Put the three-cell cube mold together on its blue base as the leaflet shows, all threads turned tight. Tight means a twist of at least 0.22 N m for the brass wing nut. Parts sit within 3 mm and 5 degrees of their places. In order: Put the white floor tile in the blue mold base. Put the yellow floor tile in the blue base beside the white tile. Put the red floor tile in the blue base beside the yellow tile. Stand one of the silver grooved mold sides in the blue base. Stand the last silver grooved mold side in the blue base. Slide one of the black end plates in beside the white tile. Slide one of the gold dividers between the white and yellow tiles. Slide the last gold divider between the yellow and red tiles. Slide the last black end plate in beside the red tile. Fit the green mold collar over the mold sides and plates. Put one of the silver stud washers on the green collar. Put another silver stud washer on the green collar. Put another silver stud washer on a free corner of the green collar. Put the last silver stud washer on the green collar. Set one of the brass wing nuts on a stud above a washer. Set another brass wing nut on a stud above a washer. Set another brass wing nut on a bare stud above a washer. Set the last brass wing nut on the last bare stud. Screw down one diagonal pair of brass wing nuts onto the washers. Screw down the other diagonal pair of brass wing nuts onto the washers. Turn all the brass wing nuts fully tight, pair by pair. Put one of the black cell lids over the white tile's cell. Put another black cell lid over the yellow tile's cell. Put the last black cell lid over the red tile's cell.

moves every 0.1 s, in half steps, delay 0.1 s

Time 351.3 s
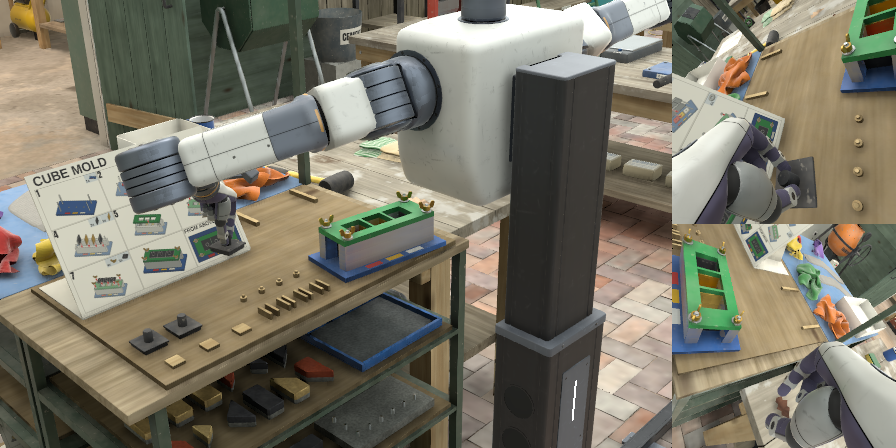C525 R565667720500600500401500511011t515529625i515566626m507544574r490540566l479539560e655585687 L435683636499600499482499402005t515466624i515437625m507455563r490458556l478458551e426611533

L622484566500516500500
L622484564500516500500
L622484564500516498500
L620484564500516498500e503528601
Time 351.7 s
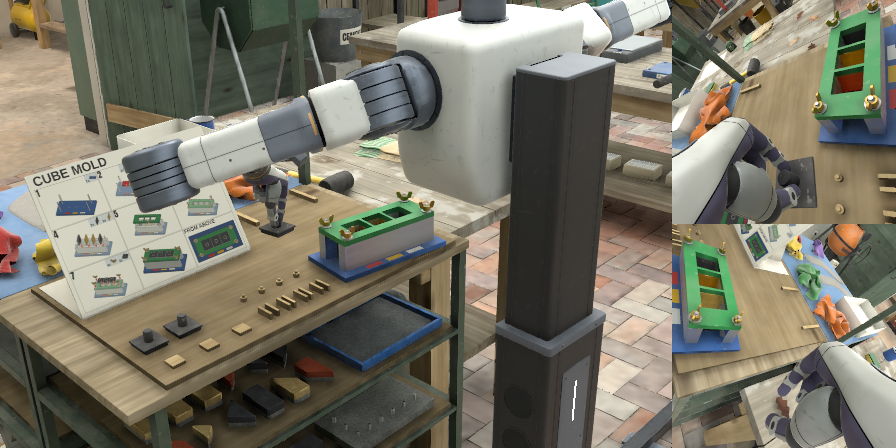C525 R565668720500600500401500511011t515529625i515566626m507544574r490540566l479539560e655585687 L460680649499600499472499404005t515466624i515437625m507455563r490458556l478458551e424617548

L622484564500516498500e510524610
L620484564502516500500e520524615
L620484564500514500500e527522618
L620486564500514500500
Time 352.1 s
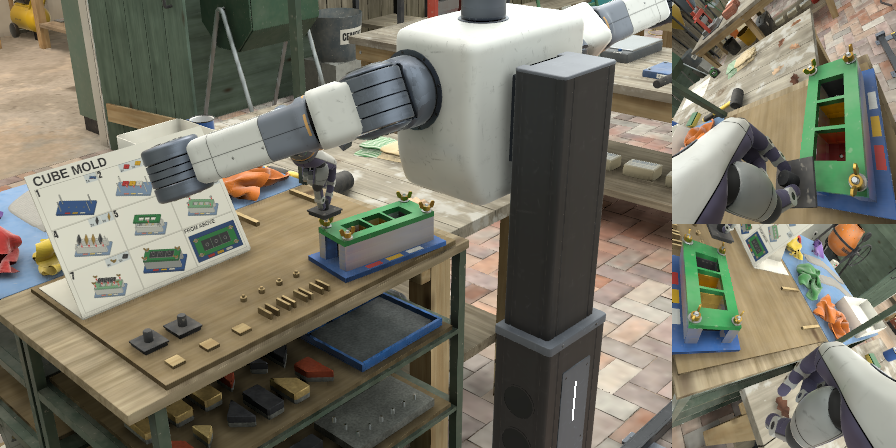C525 R565668720500600500401500511011t515529625i515566626m507544574r490540566l479539560e655585687 L484677662500600499461499408005t515466624i515437625m507455563r490458556l478458551e426623570

L622484566500516500500
L622484566502516500500
L612496561502514500500
L601520553500512500500
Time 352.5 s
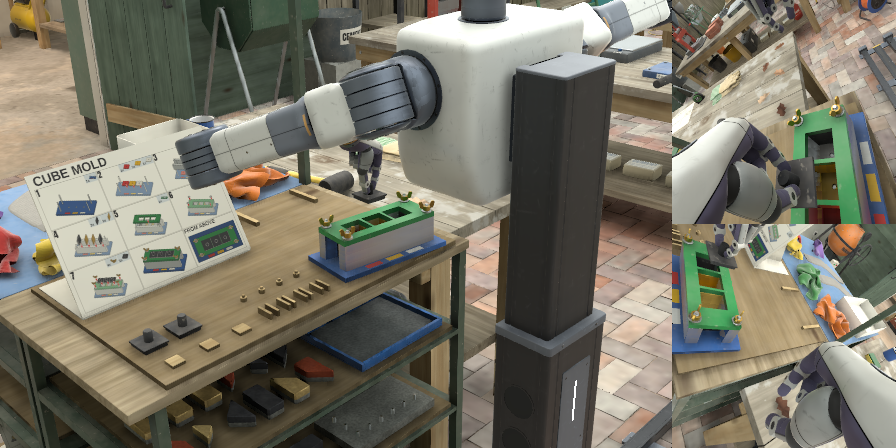C525 R565668720500600500401500511011t515529625i515566626m507544574r490540566l479539560e655585687 L508674675499600499452499412005t515466624i515437625m507455563r490458556l478458551e435627594

L572544536500510500500
L538554518e532524524
L509546505
L498524500
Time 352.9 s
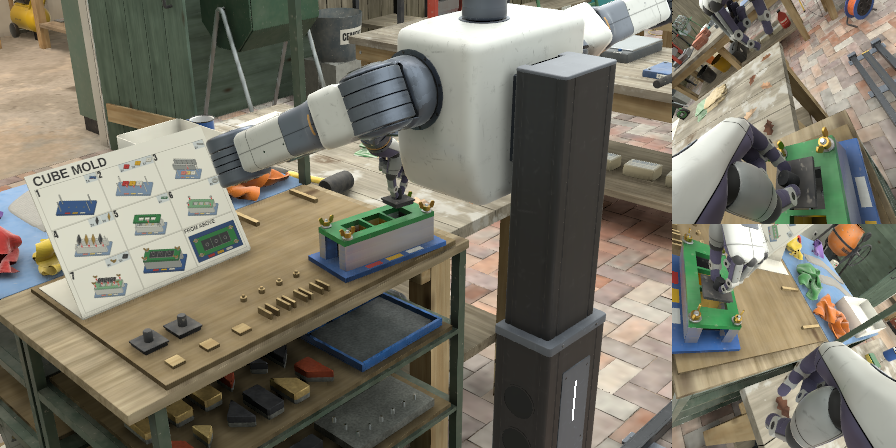C525 R565668720500600500401500511011t515529625i515566626m507544574r490540566l479539560e655585687 L520683682499600499447499415005t515466624i515437625m507455563r490458556l478458551e446632606

hold
hold
hold
hold
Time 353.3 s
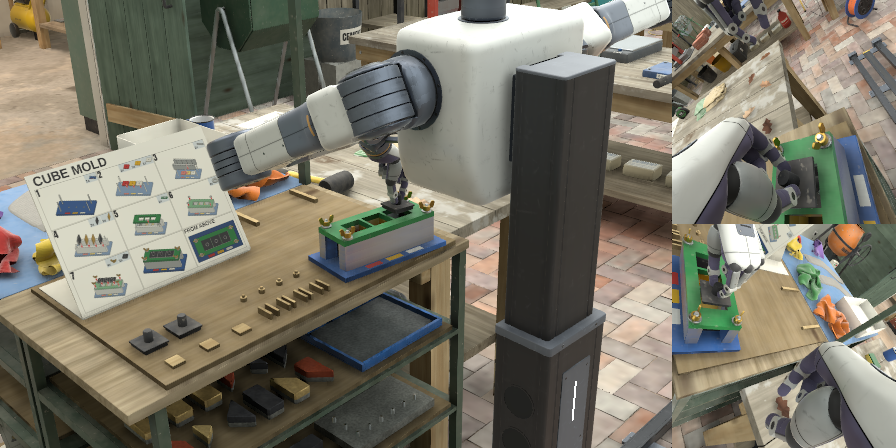C525 R565668720500600500401500511011t515529625i515566626m507544574r490540566l479539560e655585687 L520685682499600499447499415005t515466624i515437625m507455563r490458556l478458551e446633606

L498500500
L496502500
L496506502
L498508502
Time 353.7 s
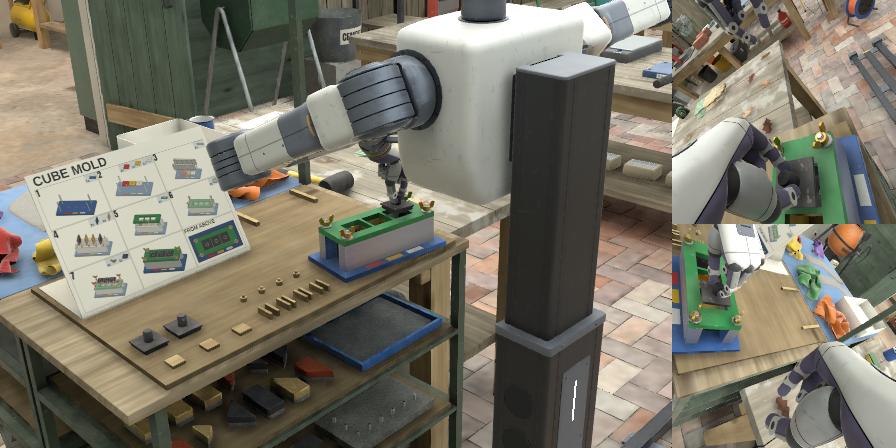C525 R565668720500600500401500511011t515529625i515566626m507544574r490540566l479539560e655585687 L520685682499600500447499415005t515466624i515437625m507455563r490458556l478458551e446633606

L500510500
L502510500
L500510500
L500508500
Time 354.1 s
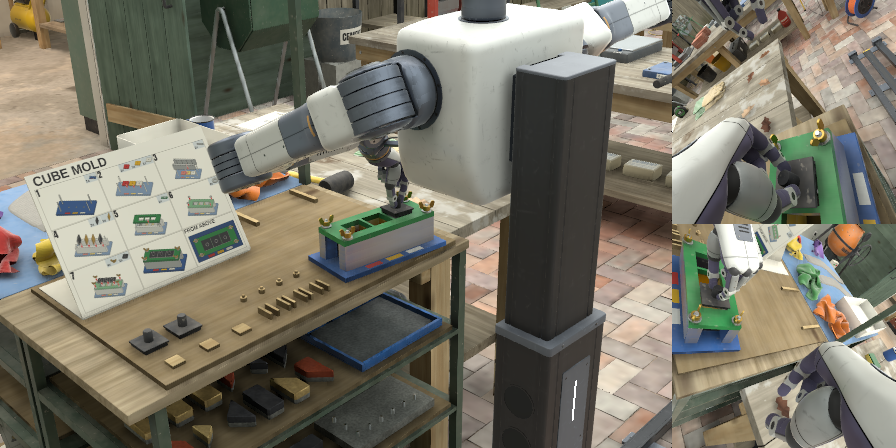C525 R565668720500600500401500511011t515529625i515566626m507544574r490540566l479539560e655585687 L520687682499600499447499415005t515466624i515437625m507455563r490458556l478458551e446634605

L500510500
L500510500
hold
L500502498
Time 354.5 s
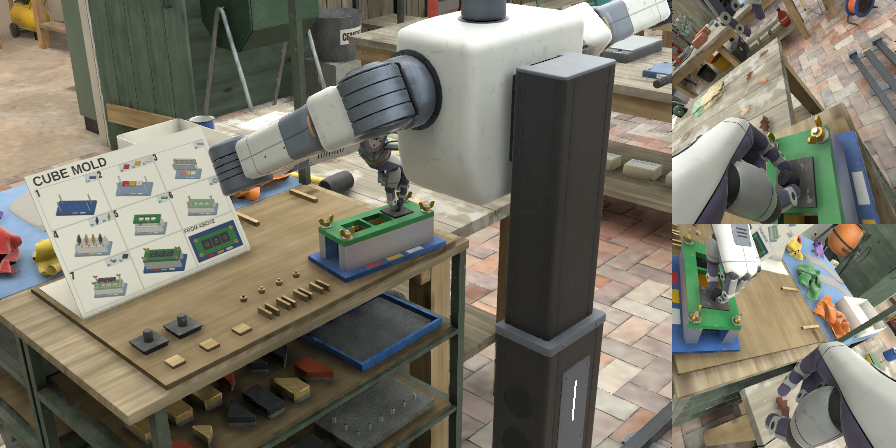C525 R565668720500600500401500511011t515529625i515566626m507544574r490540566l479539560e655585687 L520689682499600500447499415005t515466624i515437625m507455563r490458556l478458551e447635605

hold
L500500500500498500500
L500500500
hold
hold
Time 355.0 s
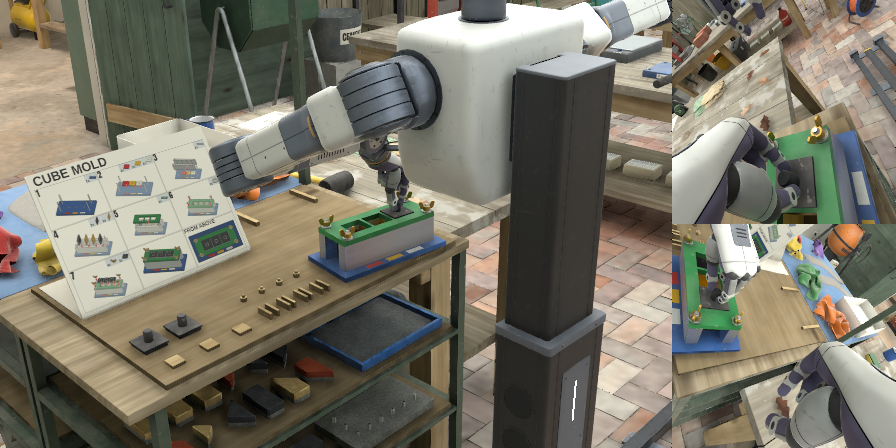C525 R565668720500600500401500511011t515529625i515566626m507544574r490540566l479539560e655585687 L520689682499600500448499415005t515466624i515437625m507455563r490458556l478458551e447635605

hold
hold
hold
L500502500
hold
hold
L500500500
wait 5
Lt501494498i501506498
Lt500498500i500502500
Lt500501500i500499500
Lt500503500i500497500
Lt500507500i500495500
Lt500508500i500493500m500499503r500502503l500501501
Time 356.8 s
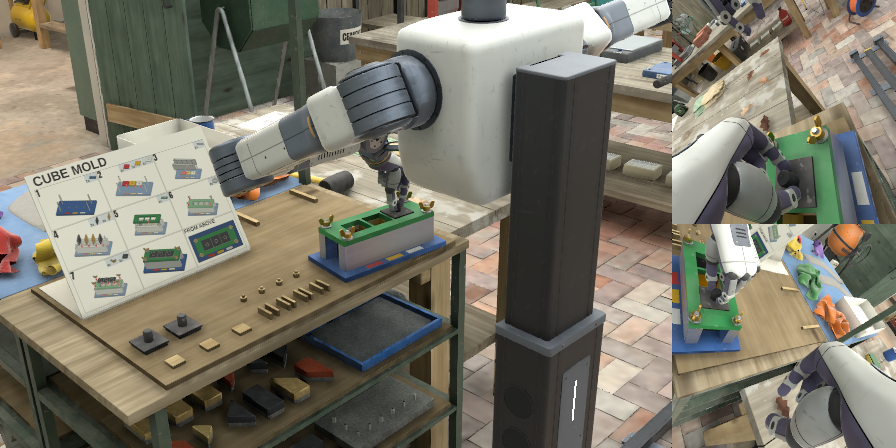C525 R565668720500600500401500511011t515529625i515566626m507544574r490540566l479539560e655585687 L520689682499600500448499415008t515468624i515435625m507455563r490458556l478458551e447635605

Li500497500m500502507r500502506l501502505
Li500499500m499502508r500502505l500502504
Lm499501507l501502505
Lr500500502l500501504
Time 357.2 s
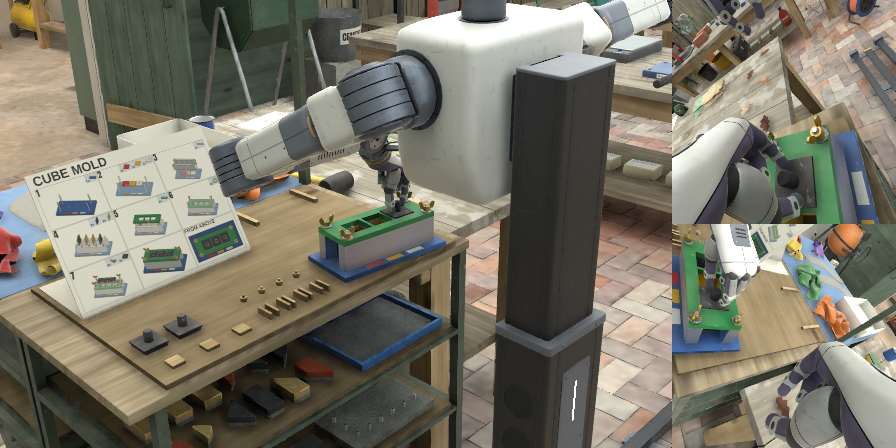C525 R565668720500600500401500511011t515529625i515566626m507544574r490540566l479539560e655585687 L520689682499600500448499415017t515475624i515430625m506457570r490460561l478460555e447635605

L500494498r500500502l501501504
L498476498m500500502r500500502l500500502
L489456493r500500502l500500501
L463450472500496500500r500500502
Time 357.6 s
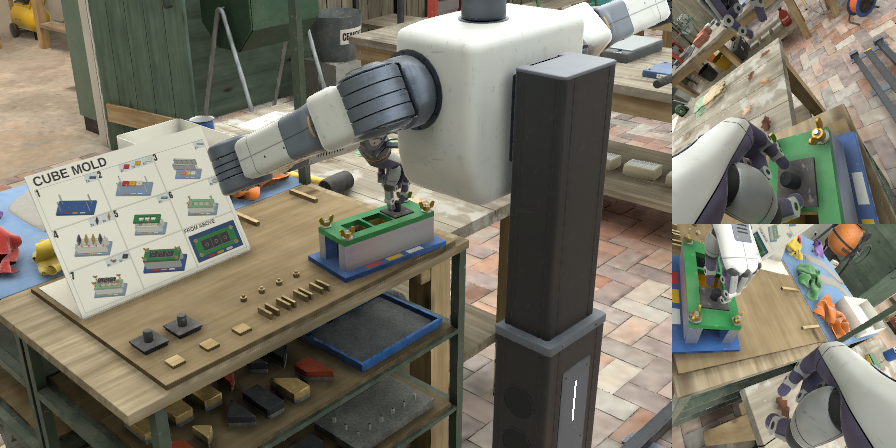C525 R565668720500600500401500511011t515529625i515566626m507544574r490540566l479539560e655585687 L520686681499600500448499415017t515475624i515430625m506457574r490460564l479461559e446635605

L433460448500490500500r500500502
L409484430500486498500
L398508420500486498500
L395522416500486500500e447486377
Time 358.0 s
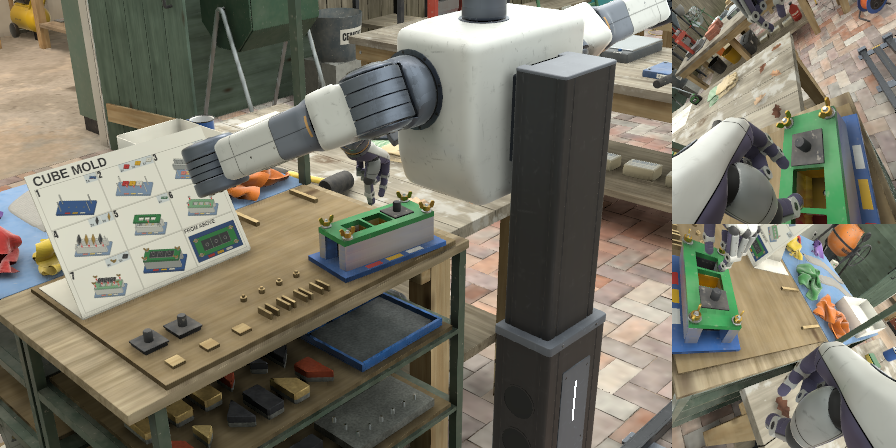C525 R565668720500600500401500511011t515529625i515566626m507544574r490540566l479539560e655585687 L506680671500600500454500411017t515475624i515430625m506457574r490460566l478461559e437631594

L394524418500486500500e456480374
L396524418498484500500e466476373
L396526418498484500500e476474375
L396524418500486500500e483466377
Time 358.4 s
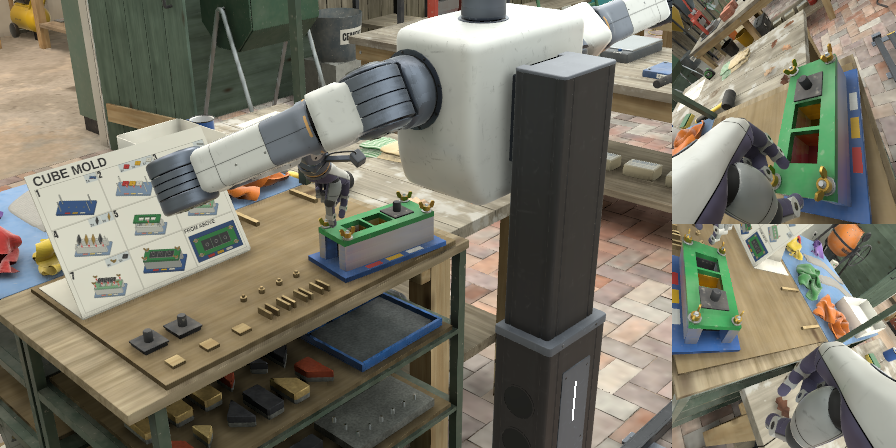C525 R565668720500600500401500511011t515529625i515566626m507544574r490540566l479539560e655585687 L485685654500600500464500407017t515475624i515430625m506457574r490460566l478461559e428628568

L396524418500486500500
L394524418500486500500
L396524418498484500500
L396524420500484500500
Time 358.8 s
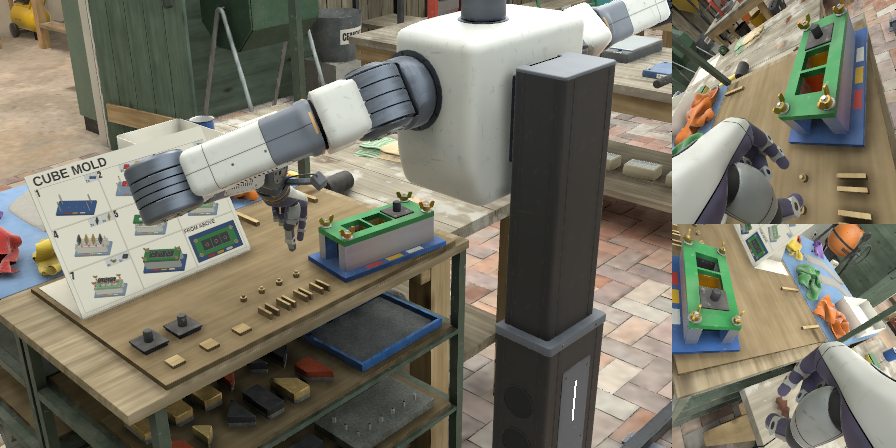C525 R565667720500600500401500511011t515529625i515566626m507544574r490540566l479539560e655585687 L464690638500600500473501404017t515475624i515430625m506457574r490460566l478461559e426620544

L394524418500484500500
L394524418500486500500
L394522418498486500500
L394524418498486500500
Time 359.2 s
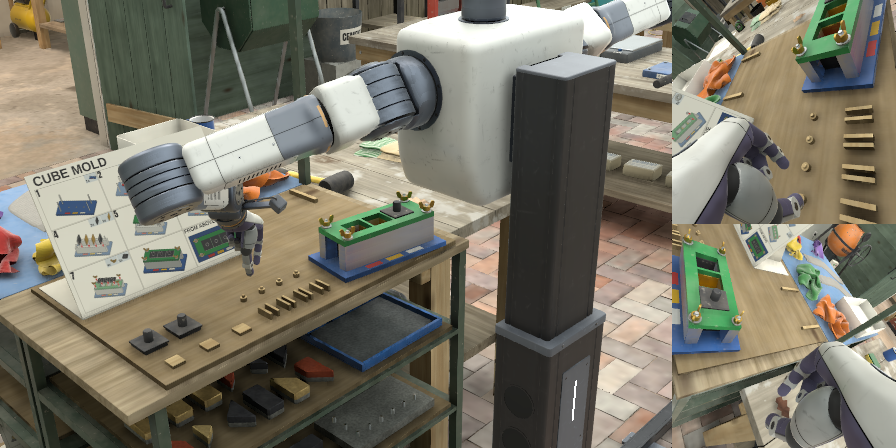C525 R565667720500600500401500511011t515529625i515566626m507544574r490540566l479539560e655585687 L443694622500600501483501401017t515475624i515430625m506457574r490460566l478461559e429612526

L394524418500484500500
L398524420500486502500
L405520427500486502500
L426516442500490500500
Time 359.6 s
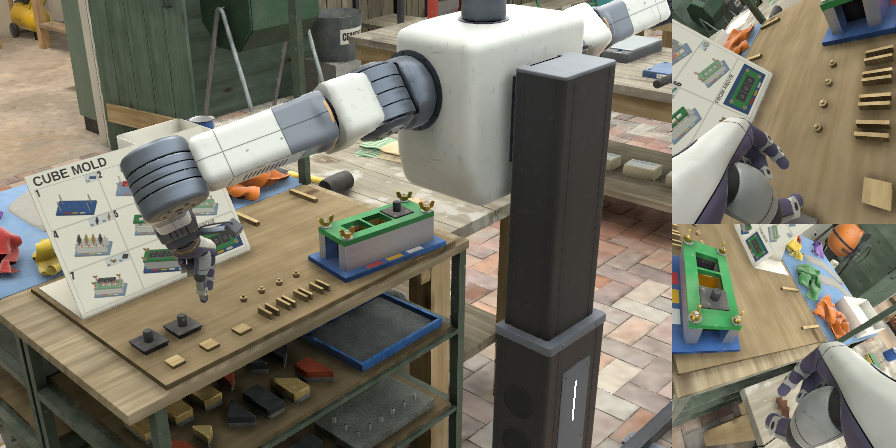C525 R565667720500600500401500511011t515529625i515566626m507544574r490540566l479539560e655585687 L422699605500600500494500400017t515476624i515430625m506457574r490460566l478461559e433606515

L446512458500492500500
L474506481
L491502493
hold
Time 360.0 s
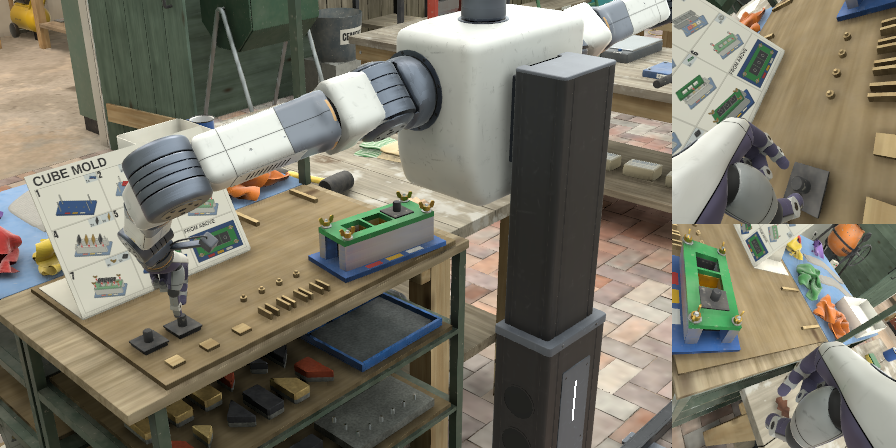C525 R565667720500600500401500511011t515529625i515566626m507544574r490540566l479539560e655585687 L413701598500600500498500400017t515476624i515430625m506457574r490460566l478461559e435605513

hold
L502514502
L502528502
L502536502e490510519
L500532502e492508515
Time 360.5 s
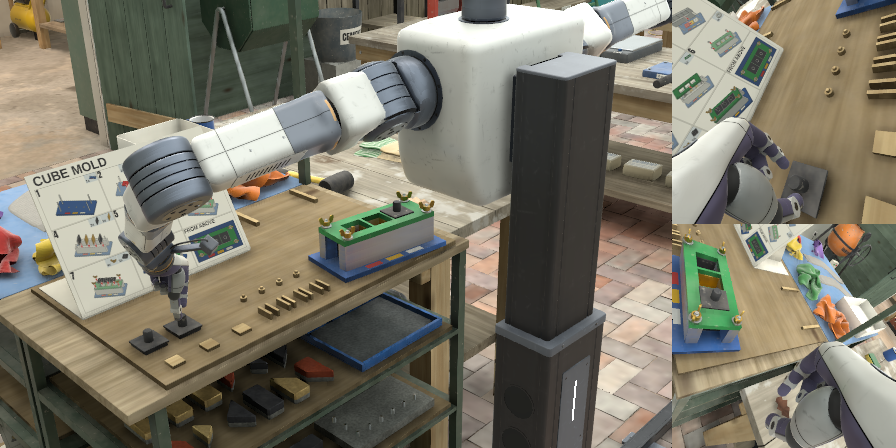C525 R565668720500600500401500511011t515529625i515566626m507544574r490540566l479539560e655585687 L413703598500600500498500400017t515476624i515430625m506457574r490460566l478461559e434606514

L498520502
hold
L500502500
hold
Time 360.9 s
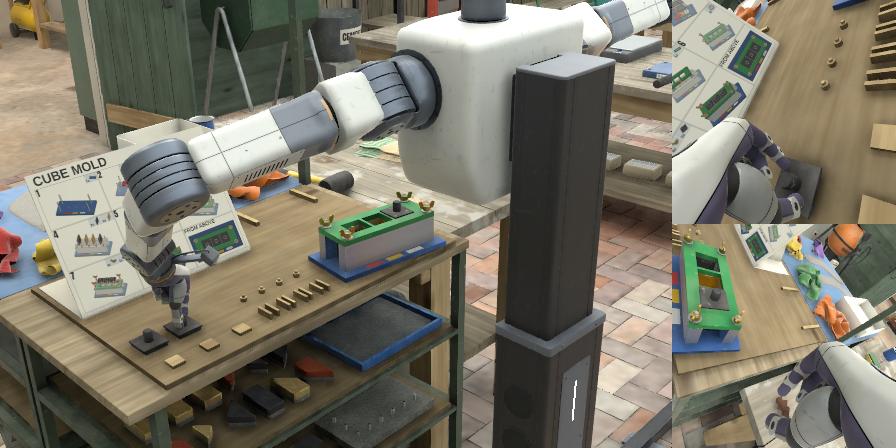C525 R565668720500600500401500511011t515529625i515566626m507544574r490540566l479539560e655585687 L413708599500600500498500400017t515476624i515430625m506457574r490460566l478461559e433608516

hold
Lt501496500i500505500
hold
Lt500496500i500505500
Lt500497500i500505500
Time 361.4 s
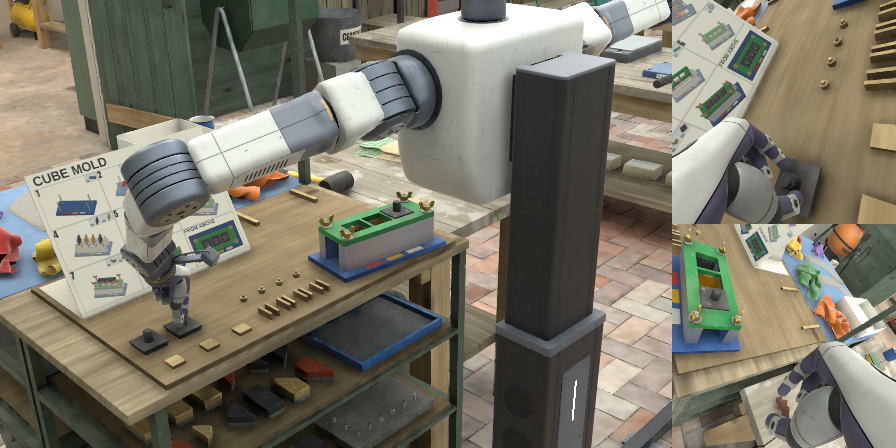C525 R565668720500600500401500511011t515529625i515566626m507544574r490540566l479539560e655585687 L413708599500600500498500400012t515472624i515434625m506457574r490460566l478461559e433608516

Lt500497500i500505500
Lt500497500i500505500
Lt500496500i501505500
Lt500499500i500503499
Lt500495499i501506498m500500498r500500499l501500499
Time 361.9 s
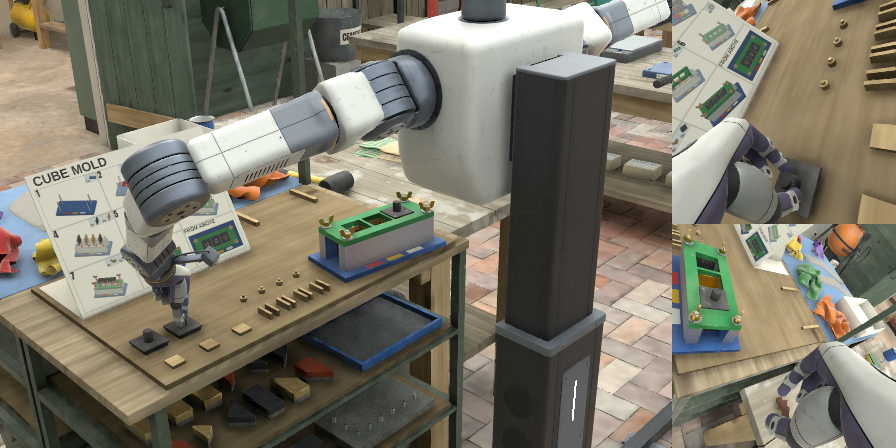C525 R565668720500600500401500511011t515529625i515566626m507544574r490540566l479539560e655585687 L413708599500600500498500400007t515470624i516439626m506457574r490460566l478461559e433608516

Lt501490497i502510496m500500497r500500497l501500497
Lm500500497
Lt501489497i501510497m500500497r500500497l501500497
L500488500m500500497r500500497l501499498
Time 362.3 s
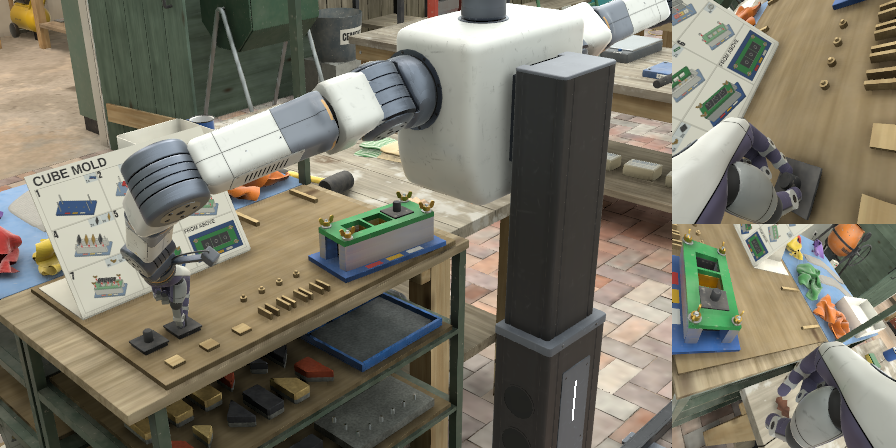C525 R565668720500600500401500511011t515529625i515566626m507544574r490540566l479539560e655585687 L413708599500600500498500400005t515469624i517441625m506456572r490460563l479461557e433608516

L502466500m500500497l501499498
L515442514m500500497r500500497l500500498
L541426533500502500500
L570430554m500500497r500499497l500500498
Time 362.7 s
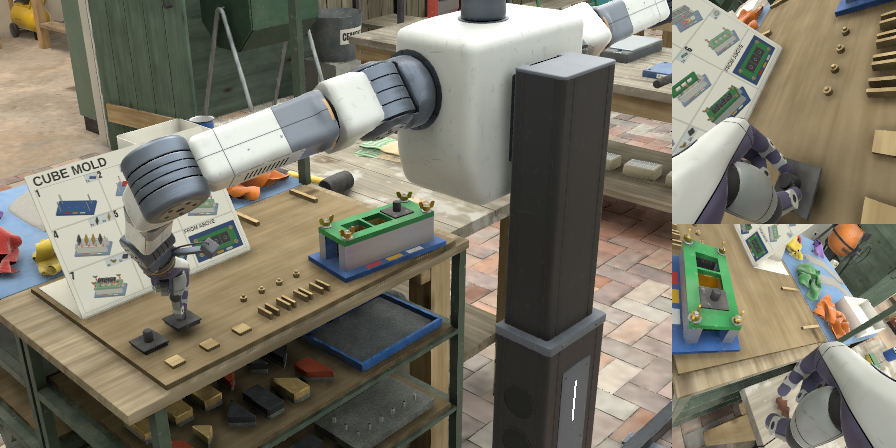C525 R565668720500600500401500511011t515529625i515566626m507544574r490540566l479539560e655585687 L414702599500600500498500400005t515469624i516441625m506456568r490460560l479460554e434605514

L589450570500504500500
L600466581500504500500m500500497
L602474582498504500500m500500497r499499499l500499499
L604474582500504500500
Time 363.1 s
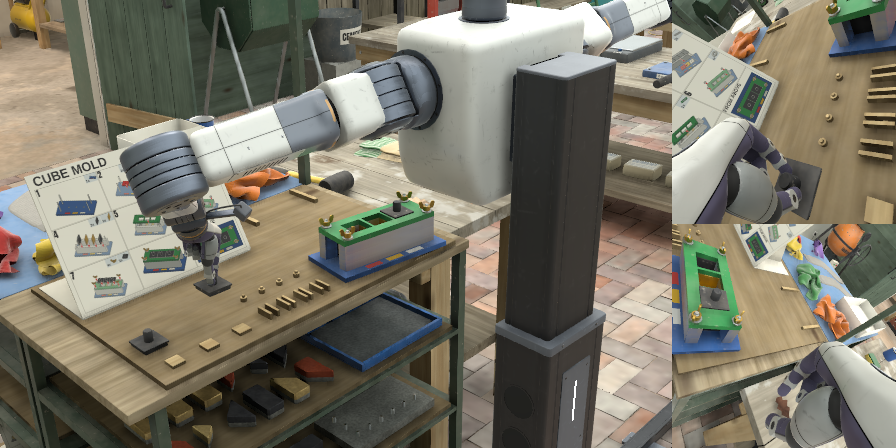C525 R565668720500600500401500511011t515529625i515566626m507544574r490540566l479539560e655585687 L430691612500600500496500400005t515469624i516441625m506456565r490459558l479460552e433605516

L604472582500504500500
L602472582500504498500m500499499r500499499l500499499e475540578
L602472582500504498500e476540590
L602472582502504500500e481542601
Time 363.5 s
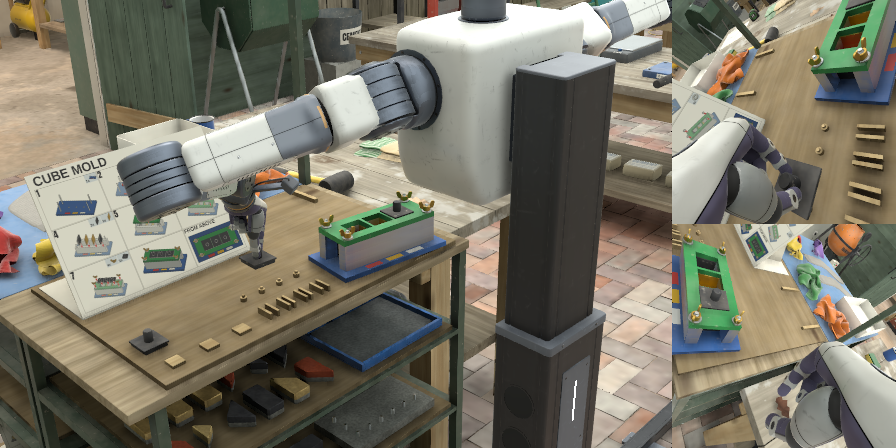C525 R565667720500600500401500511011t515529625i515566626m507544574r490540566l479539560e655585687 L451686628500600499493499400006t515469624i516441625m506456563r490459557l478459551e428612529

L604472582500504500500
L604472582500504500500
L604474582500504500500
L604474580500504500500
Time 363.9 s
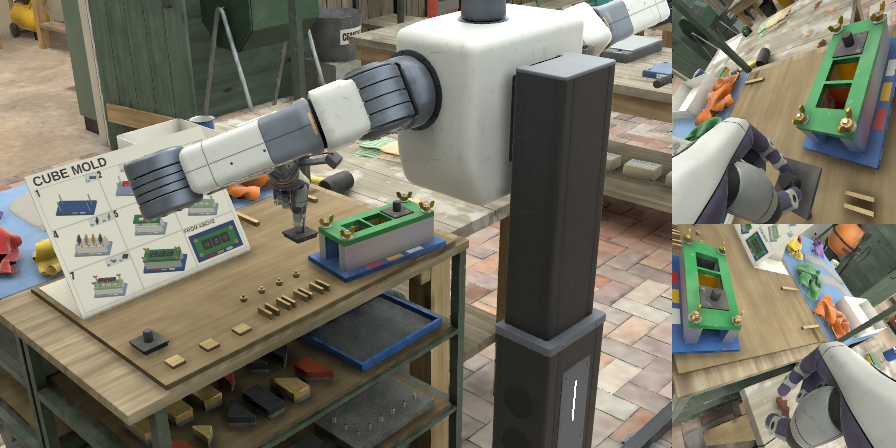C525 R565667720500600500401500511011t515529625i515566626m507544574r490540566l479539560e655585687 L471681645500600499490499401006t515469624i516441625m506455562r490458556l478458551e425621550

L602472580500504500500e523528635
L602472580502506500500e533520636
L604474582e543516636
L595496573500504500500
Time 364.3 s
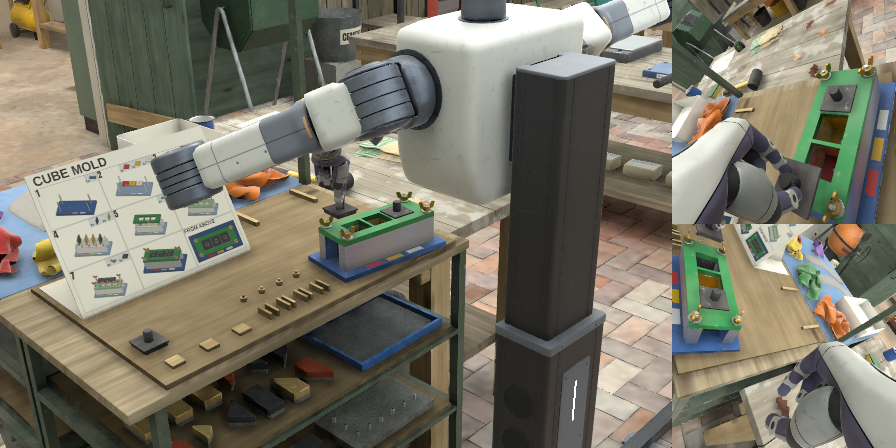C525 R565667720500600500401500511011t515529625i515566626m507544574r490540566l479539560e655585687 L492675661500600500487500401006t515469624i516441625m506455562r490458556l478458551e429628577

L580526561500504500500
L552552540
L526558519
L506546503
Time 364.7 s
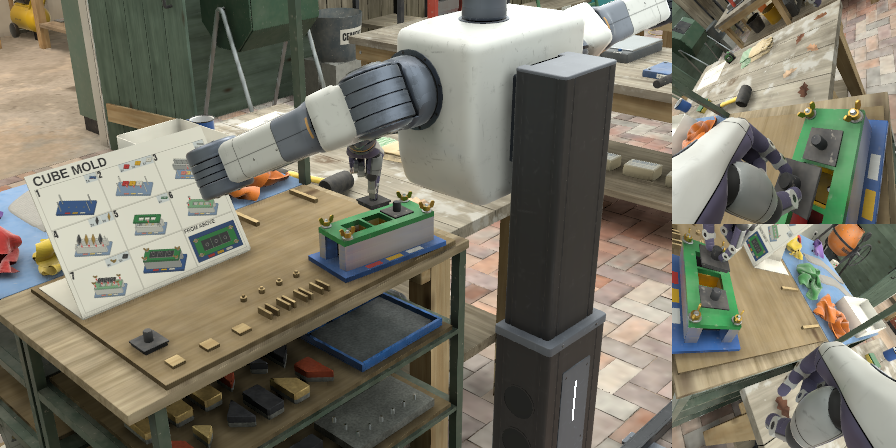C525 R565668720500600500401500511011t515529625i515566626m507544574r490540566l479539560e655585687 L508679673500600499484499401006t515469624i516441625m506455562r490458556l478458551e440634596

L498524498
hold
hold
L500500500
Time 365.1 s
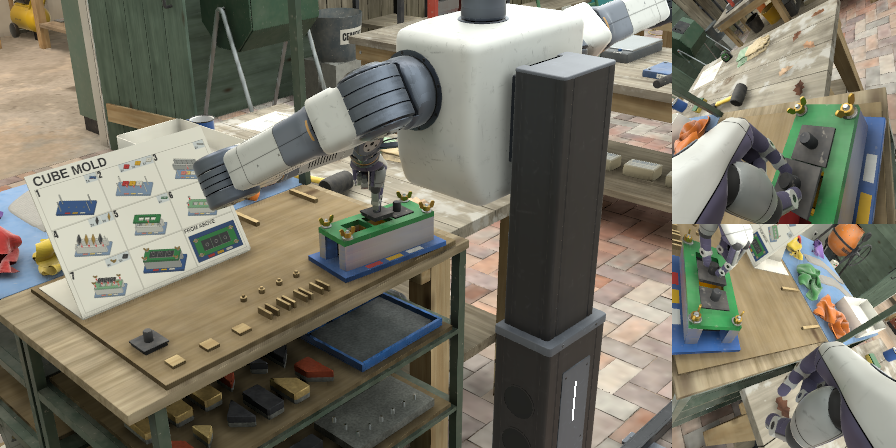C525 R565667720500600500401500511011t515529625i515566626m507544574r490540566l479539560e655585687 L509685674500600500484500401006t515469624i516441625m506455562r490458556l478458551e441637595

hold
L498500500500500498500
L498502502502498498500
L500504504
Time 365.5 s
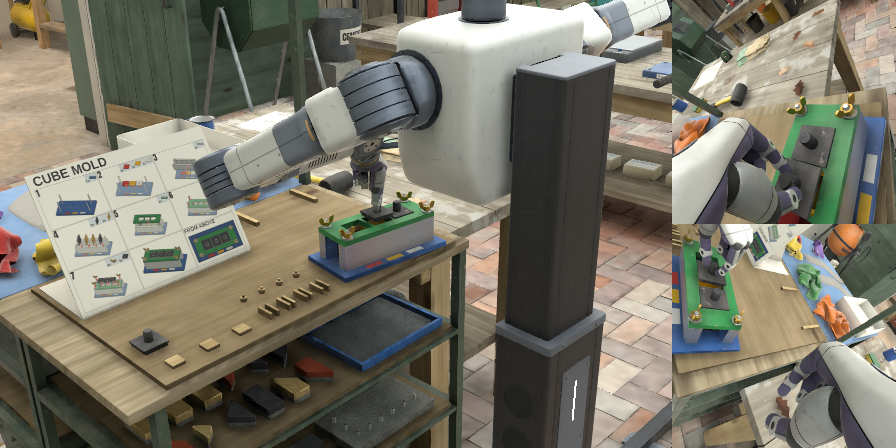C525 R565668720500600500401500511011t515529625i515566626m507544574r490540566l479539560e655585687 L509685674500600500484500401006t515469624i516441625m506455562r490458556l478458551e441637595

L502508502
L502508500
L500510500
L498510500
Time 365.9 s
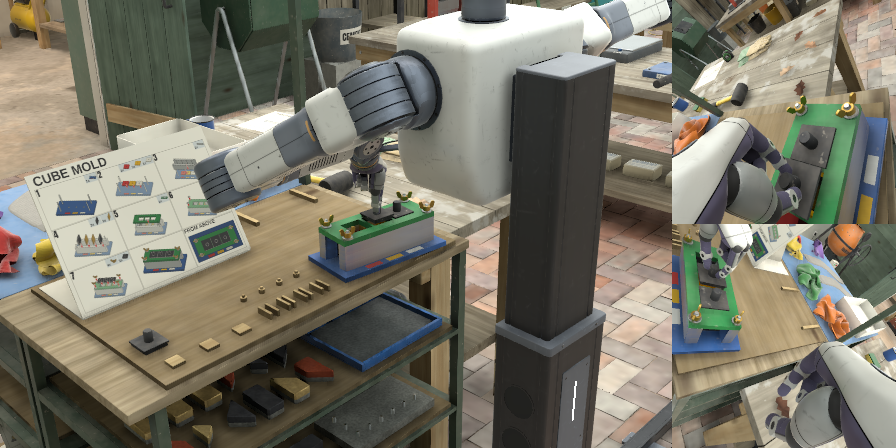C525 R565668720500600500401500511011t515529625i515566626m507544574r490540566l479539560e655585687 L509686674501600501485501401006t515469624i516441625m506455562r490458556l478458551e442638594

L500510498
L500508498
L500508500
hold
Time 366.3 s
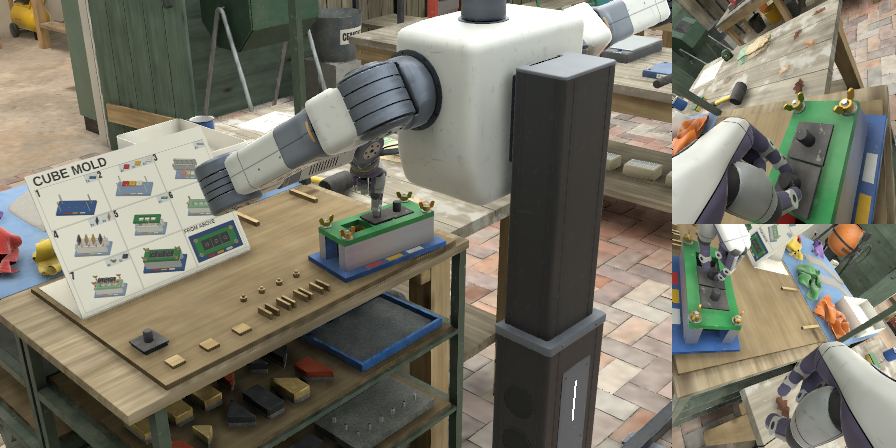C525 R565668720500600500401500511011t515529625i515566626m507544574r490540566l479539560e655585687 L509688674501600501485501401006t515469624i516441625m506455562r490458556l478458551e442639594

L500502500
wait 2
Lt501495499i501505499
Lt500501500i500501500
Lt500502500i500498500
Lt500504500i499496500
Lt500507500i499490500m500500502r500501502l500501501
Lt500506500m500503504l501503503
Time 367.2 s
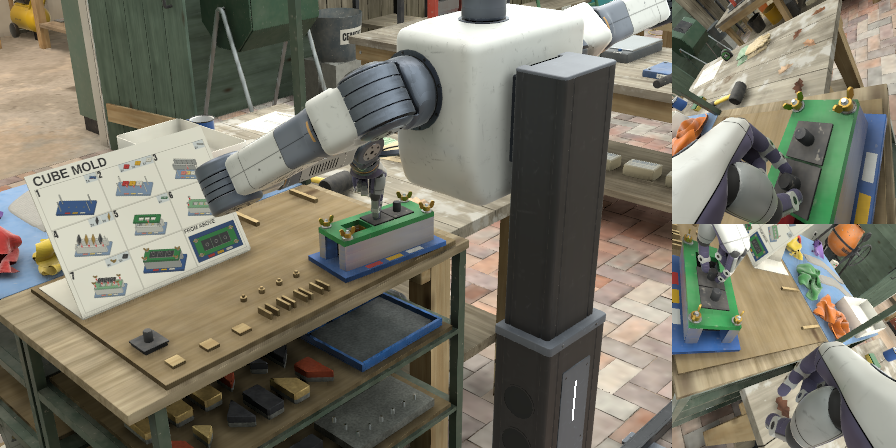C525 R565668720500600500401500511011t515529625i515566626m507544574r490540566l479539560e655585687 L509689674501600501485501401010t515471624i515438626m506455562r490458556l478458551e442639594

Lt500503500i500495500m500500505r500501506l501502505
Lm500502506r500501504
Lt500499500m500500507l500500502
Lr500500502l500500504
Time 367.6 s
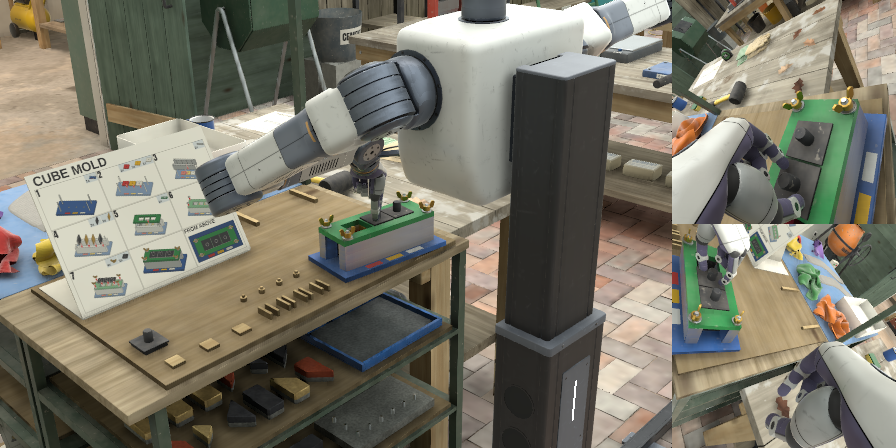C525 R565668720500600500401500511011t515529625i515566626m507544574r490540566l479539560e655585687 L509689674501600501485501401018t515477624i515430626m506456568r490460561l479461555e442639594

Lm500499504r500500502
Lr500500502
L500488500r500500502
L498466498r500500502e489478507
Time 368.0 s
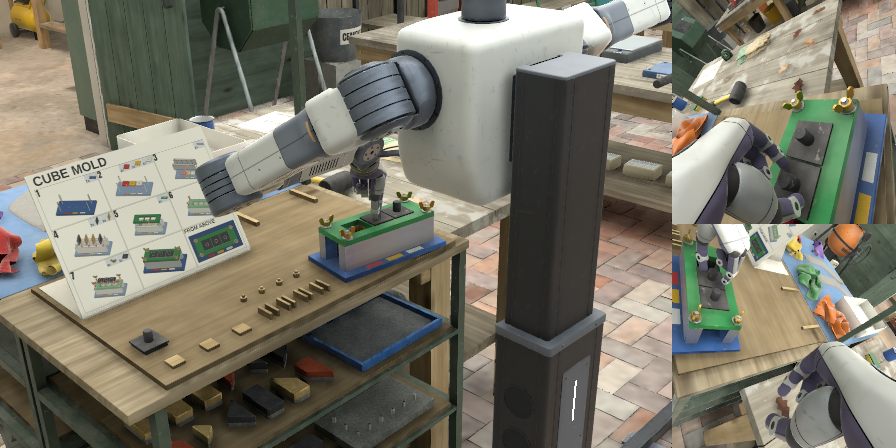C525 R565668720500600500401500511011t515529625i515566626m507544574r490540566l479539560e655585687 L509689674501600501485501401017t515476624i515430626m507457574r490460564l479461559e442639594

L480450484
L448450458498498500500
L419470435
L400496419500496500500e443468381
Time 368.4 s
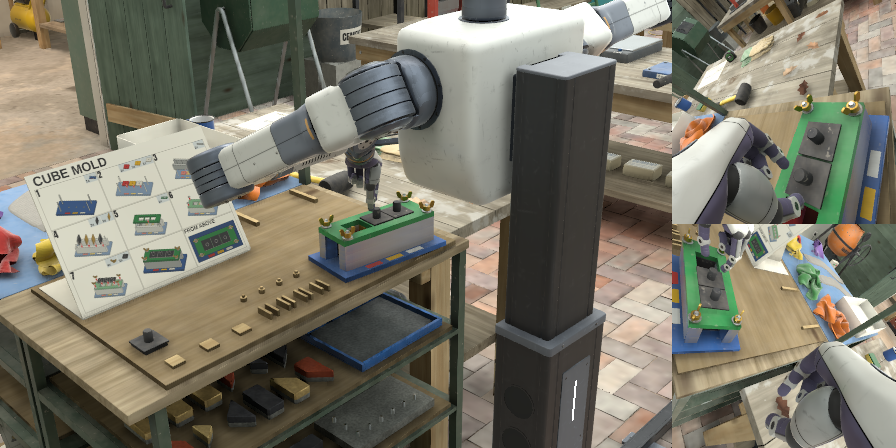C525 R565668720500600500401500511011t515529625i515566626m507544574r490540566l479539560e655585687 L504681671501600501486501401017t515476624i515430626m507457574r490460566l479461559e437634591

L395516412500496500500e450468366
L395522412e461464363
L395524414498496500500e473460362
L393524414e485454364
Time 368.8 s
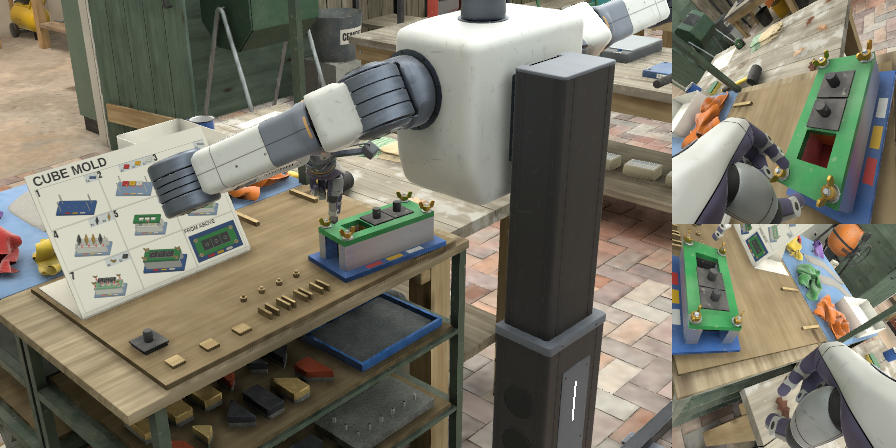C525 R565668720500600500401500511011t515529625i515566626m507544574r490540566l479539560e655585687 L484682654501600501488501401017t515476624i515430626m507457574r490460566l479461559e427628566

L395524414500496500500e494448369
L393522412500496500500
L393522412
L393522414498496500500
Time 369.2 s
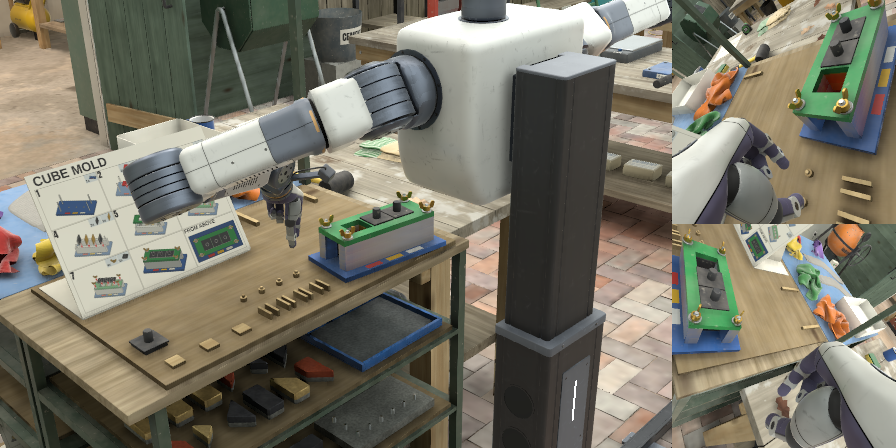C525 R565668720500600500401500511011t515529625i515566626m507544574r490540566l479539560e655585687 L463687637501600501491501400017t515476624i515430626m507457574r490460566l479461559e426618539

L395524416
L395522416500496500500
L393522414500496502500
L393522412500496502500
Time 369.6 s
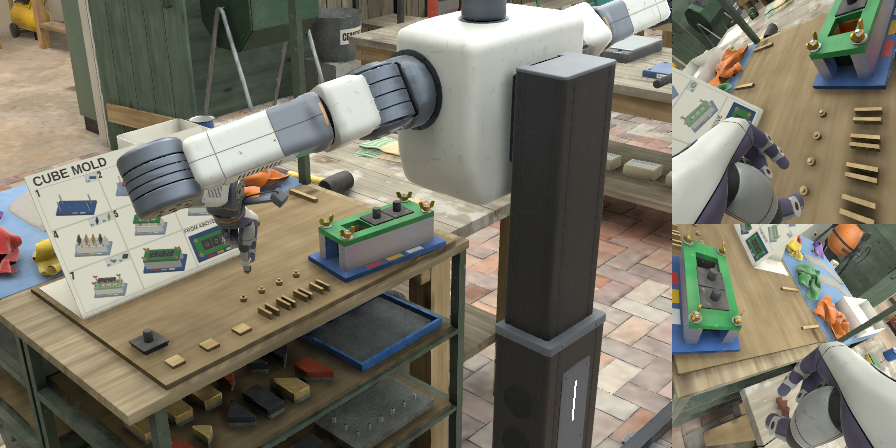C525 R565668720500600500401500511011t515529625i515566626m507544574r490540566l479539560e655585687 L441691619501600500493500400017t515476624i515430626m507457574r490460566l479461559e430608522

L395524412
L395524414500496500500
L395522416500496500500
L399522416
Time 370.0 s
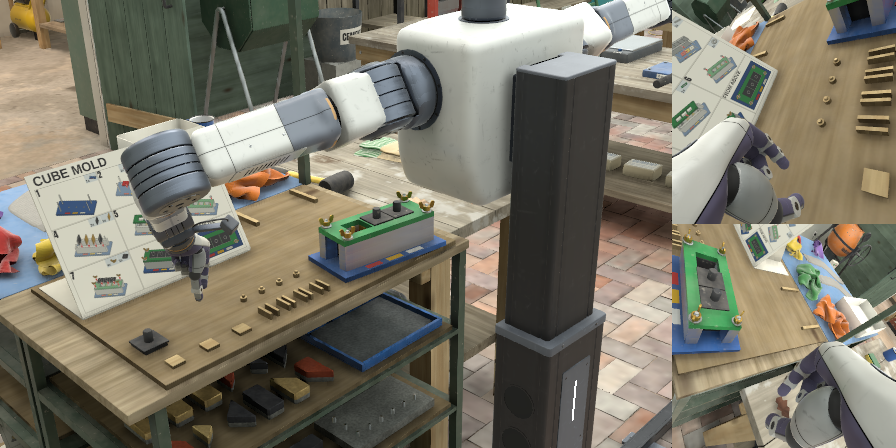C525 R565667720500600500401500511011t515529625i515566626m507544574r490540566l479539560e655585687 L420696602500600500496500400017t515476624i515430626m507457574r490460566l479461559e435603512

L410518426500498502500
L430514444
L457508467
L481504486500500500500
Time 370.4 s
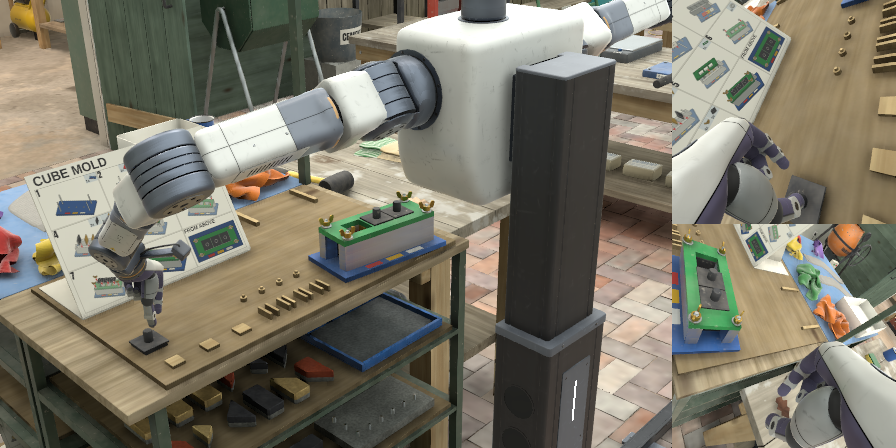C525 R565667720500600500401500511011t515529625i515566626m507544574r490540566l479539560e655585687 L402700587500600500498500400017t515476624i515430626m507457574r490460566l479461559e436602510

hold
L502500500
hold
L500502500
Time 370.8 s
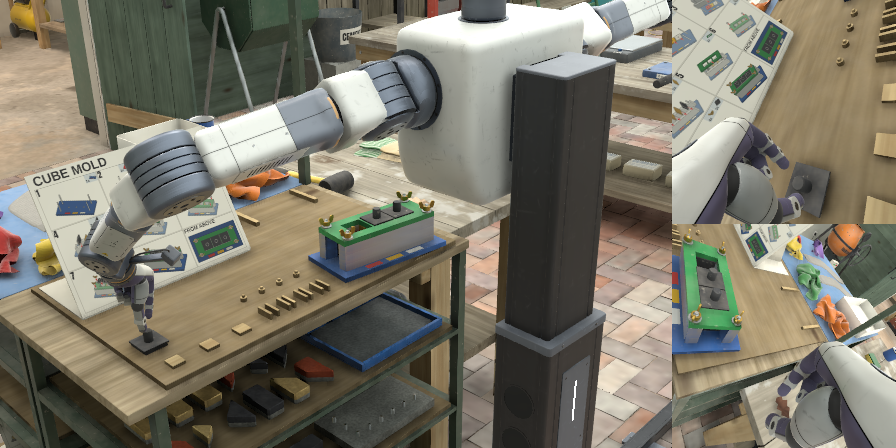C525 R565668720500600500401500511011t515529625i515566626m507544574r490540566l479539560e655585687 L399700585500600500498500400017t515476624i515430626m507457574r490460566l479461559e436603510

L500516502
L502530504
L502538502
L500536502
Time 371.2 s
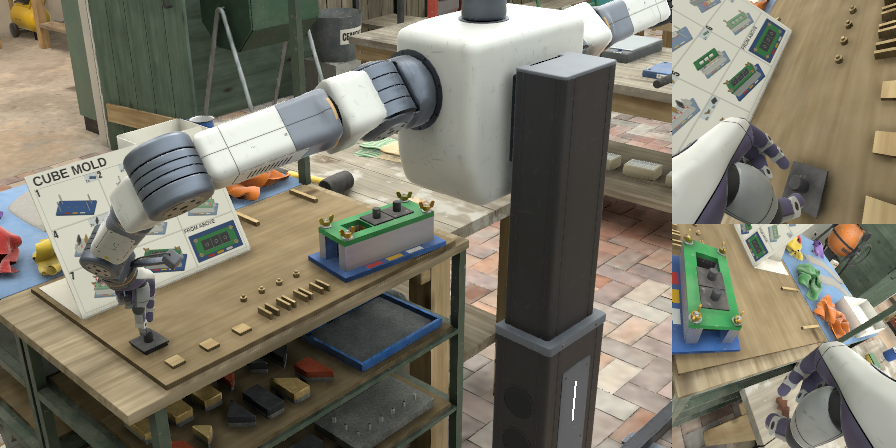C525 R565668720500600500401500511011t515529625i515566626m507544574r490540566l479539560e655585687 L399703585500600500498500400017t515476624i515430626m507457574r490460566l479461559e435604511

L500524500498498500500e492506513
hold
hold
hold
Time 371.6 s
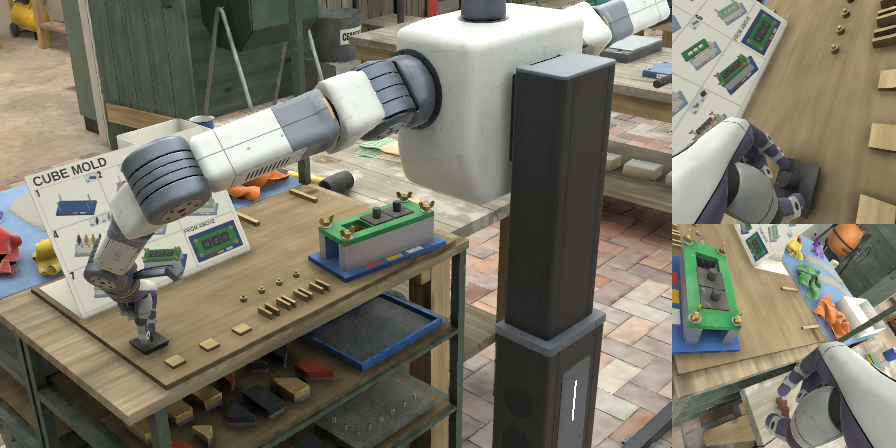C525 R565667720500600500401500511011t515529625i515566626m507544574r490540566l479539560e655585687 L399708586500600499499499400017t515476624i515430626m507457574r490460566l479461559e434606514

hold
Lt500495500i500507500
hold
Lt500495500i500507500
Lt500496500i501507500
